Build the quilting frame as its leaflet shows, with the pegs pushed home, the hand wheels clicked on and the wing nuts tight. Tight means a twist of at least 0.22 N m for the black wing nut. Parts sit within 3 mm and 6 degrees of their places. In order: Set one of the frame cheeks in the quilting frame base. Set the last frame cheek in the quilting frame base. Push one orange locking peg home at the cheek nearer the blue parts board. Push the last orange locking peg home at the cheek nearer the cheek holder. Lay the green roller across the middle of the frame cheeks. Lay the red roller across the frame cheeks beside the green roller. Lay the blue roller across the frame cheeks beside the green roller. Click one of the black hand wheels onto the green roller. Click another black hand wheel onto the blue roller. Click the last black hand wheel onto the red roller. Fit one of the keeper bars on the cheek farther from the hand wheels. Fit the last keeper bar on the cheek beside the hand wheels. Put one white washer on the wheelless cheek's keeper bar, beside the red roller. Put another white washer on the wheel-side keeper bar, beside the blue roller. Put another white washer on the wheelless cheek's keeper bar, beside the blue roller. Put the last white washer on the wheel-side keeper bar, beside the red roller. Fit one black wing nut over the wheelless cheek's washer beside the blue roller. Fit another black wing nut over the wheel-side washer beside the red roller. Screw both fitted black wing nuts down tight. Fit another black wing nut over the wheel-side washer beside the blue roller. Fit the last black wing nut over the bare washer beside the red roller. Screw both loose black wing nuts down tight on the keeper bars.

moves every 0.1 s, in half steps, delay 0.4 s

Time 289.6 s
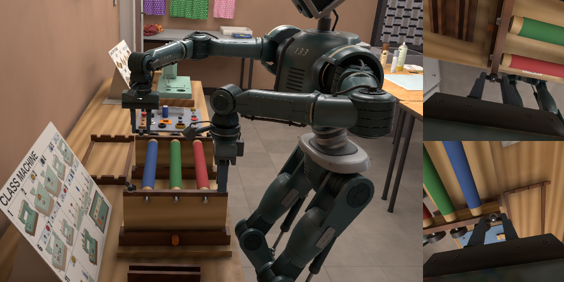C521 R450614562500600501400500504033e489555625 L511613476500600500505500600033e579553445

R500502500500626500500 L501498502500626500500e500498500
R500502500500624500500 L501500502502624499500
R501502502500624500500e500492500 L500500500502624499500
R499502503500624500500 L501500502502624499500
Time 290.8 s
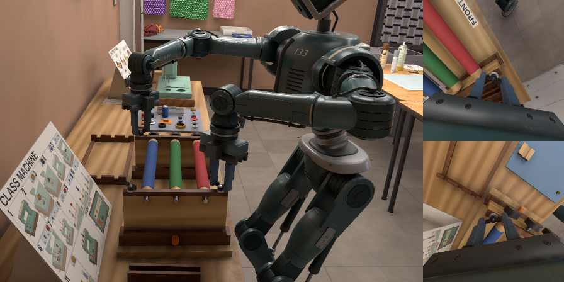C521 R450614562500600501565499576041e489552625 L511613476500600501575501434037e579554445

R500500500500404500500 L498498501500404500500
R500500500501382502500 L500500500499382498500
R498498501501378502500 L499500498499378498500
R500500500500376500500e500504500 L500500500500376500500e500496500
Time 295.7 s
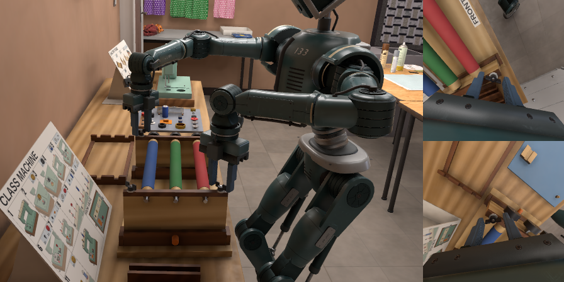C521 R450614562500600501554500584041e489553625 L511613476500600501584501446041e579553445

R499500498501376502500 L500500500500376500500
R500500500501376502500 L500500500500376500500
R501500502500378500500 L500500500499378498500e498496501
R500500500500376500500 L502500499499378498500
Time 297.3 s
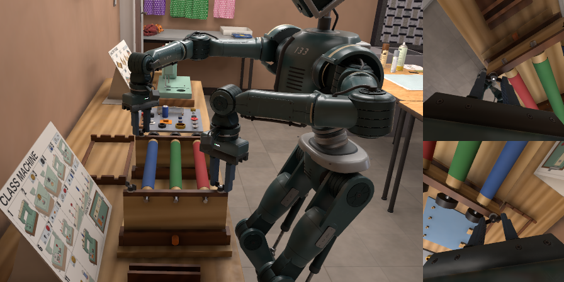C521 R450614562500600500436500423033e489555625 L511613476500600500424500565033e579553445

R500500500500618500500 L500500500501618502500
R500500500500622500500 L498500501500622500500e498498501
R500500500500622500500 L498500501500624500500
R500500500500624500500 L498500501501624502500
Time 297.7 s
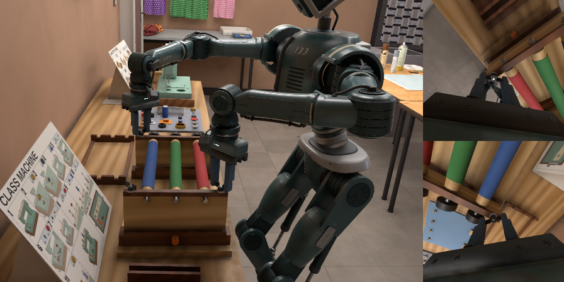C521 R450614562500600501425500434033e489555625 L511613476500600500434500575033e579553445

R498502501500626500500 L498500501503624501500
R498502501500622500500 L498500501502622499500e503494501
R498500501500622500500e500492500 L498500501501624502500e499492503
R498500501500624500500 L499500503503624501500
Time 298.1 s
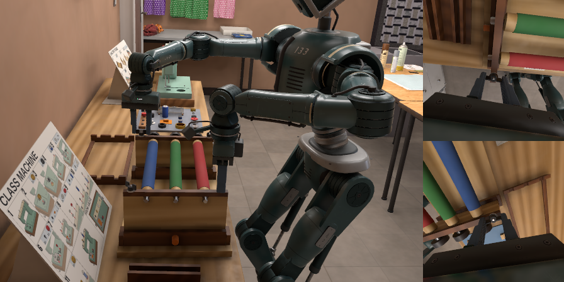C521 R450614562500600501401500514033e489555625 L511613476500600500515500599033e579553445

R498500501500626500500 L501500502502624499500
R498500501500624500500 L501500502500622500500
R498502501500624500500 L501500502500624500500
R498502501500614500500 L501500502502616499500
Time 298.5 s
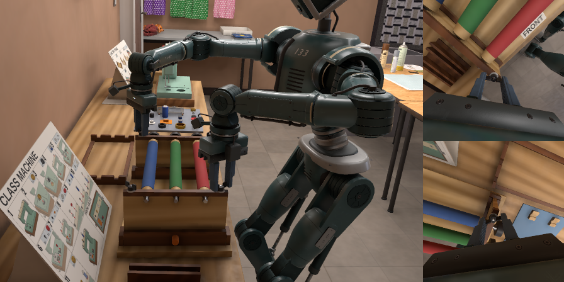C521 R450614562500600501449499586033e489554625 L511614476500600500587500550033e579553445

R498502501500574500500 L501500502502574499500
R498500501500528500510 L501500502500528500510
R498500501500506500509 L501500502500504500509
hold
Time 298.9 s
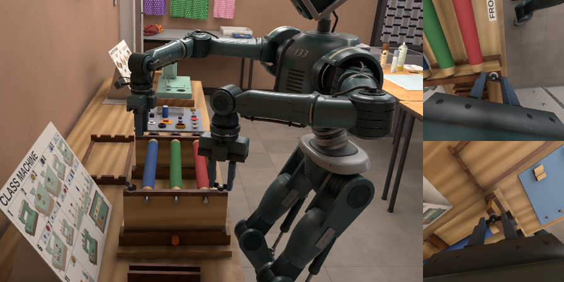C521 R450614562500600501537499593033e489553625 L511614476499600500593501462033e579554445

R500500500
R500500500500490500500 L501500497502492499500e498494501
R500500500500452500500 L499500498500454500500e500494500
R500500500500410500500 L500500500500412500500
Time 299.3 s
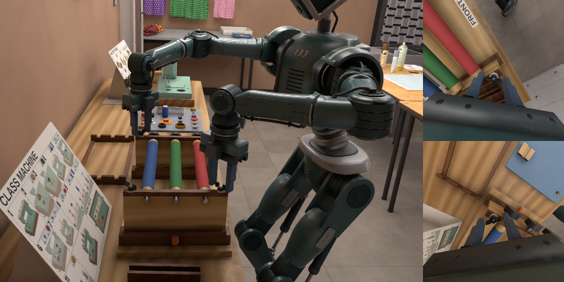C521 R450614562500600501565499576042e489553625 L511614476500600500575500434042e579554445

R500502500500388500500 L500500500500390500500
R500500500498386501500 L500500500500386500500
R500500500498384501500 L500500500500384500500e500496500
R500500500501384502500 L500500500500384500500
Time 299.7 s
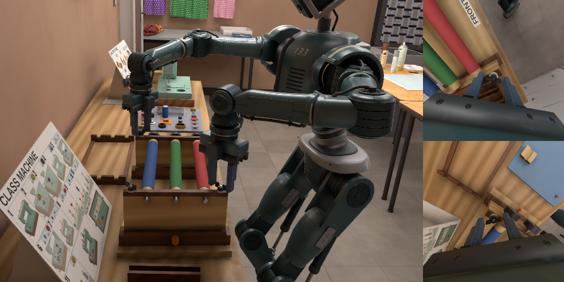C521 R450614562500600501554499584042e489553625 L511613476500600500583500445042e579553445

R500500500501384502500 L500500500500386500500
R500502500500384500500 L500502500500386500500
R500500500500384500500 L500500500500384500500e499496503
R500500500500384500500 L500500500500384500500
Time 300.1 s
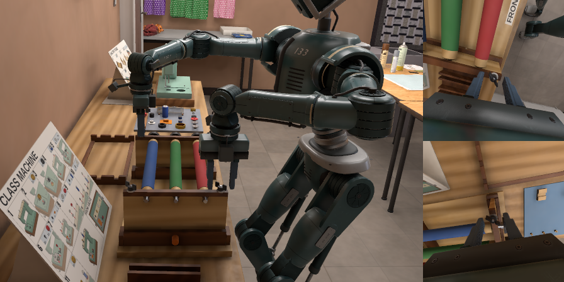C521 R450614562500600500475500597042e489553625 L511613476500600500597500523042e579554445

R500498500500384500500 L500498500500386500500
R500498500500384500500 L502500499501386497500
R500502500500384500500 L502500499501386497500
R500500500500384500500 L500500500500384500500e498498501
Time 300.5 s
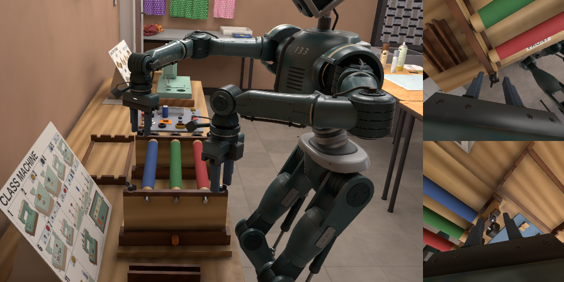C521 R450614562500600501411500546042e489554625 L511614476500600500548500588042e579553445

R500500500500386500500 L498500501498386501500
R500500500500394500484 L500500500500394500484
R500502500500432500500 L500500500500432500500
R500500500500472500500
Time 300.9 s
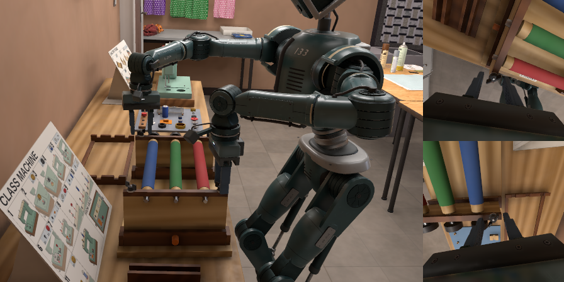C521 R450614562500600501407500463042e489555625 L511614476500600501467499594042e579554445

hold
R502500499500508500500 L500500500500508500500
R502500499500550500500 L500500500500550500500
R502500499500596500490e498500501 L500500500500596500490e498494501
